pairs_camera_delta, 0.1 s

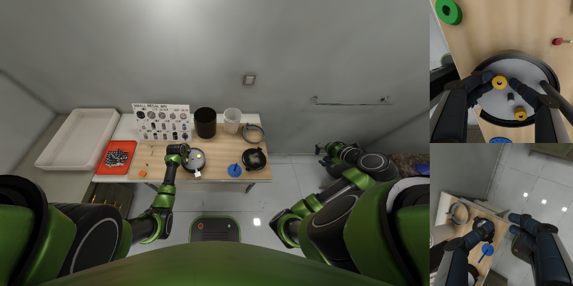R 498 64 673, 15 23 96, 45 85 -27, 24, tips 0 -21 145, 12 20 146, -12 20 146. L -197 113 987, -1 57 82, 24 -79 56, 25, tips 0 22 145, 12 -20 146, -12 -21 146. Base. Head 0 58. Camera 1822, 0 -53 -85

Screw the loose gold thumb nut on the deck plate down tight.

R: position x=+0 y=+0 z=+0 rotation rx=+0.0 ry=+0.1 rz=+0.0 grip=+1 thumb thumb_x=+0 thumb_y=+0 thumb_z=+0 index index_x=+0 index_y=+0 index_z=+0 middle middle_x=+0 middle_y=+0 middle_z=+0 | L: position x=+1 y=+1 z=+0 rotation rx=-0.3 ry=+10.0 rz=+15.6 grip=-7 thumb thumb_x=+0 thumb_y=-4 thumb_z=+0 index index_x=+0 index_y=+4 index_z=+0 middle middle_x=+0 middle_y=+4 middle_z=+0 | base forward=+0 left=+0 turn_left=+0.0
